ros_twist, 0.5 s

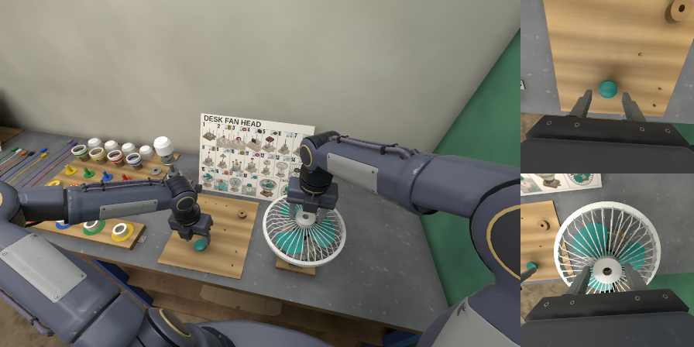R 412 -35 204, 0 0 -100, -1 -100 0, 62. L 362 279 60, 0 0 -100, -2 -100 0, 56. Base. Camera 52 17 712, 69 14 -71, 19 -98 0

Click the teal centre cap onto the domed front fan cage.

right_twist: {linear: {x: 0.015, y: -0.074, z: 0.055}, angular: {x: 0.00, y: 0.00, z: 0.00}}
right_gripper: {position: 0.062}
left_twist: {linear: {x: 0.000, y: -0.001, z: -0.058}, angular: {x: 0.00, y: 0.00, z: 0.00}}
left_gripper: {position: 0.056}
cmd_vel: {linear: {x: 0.000, y: 0.000}, angular: {z: 0.000}}
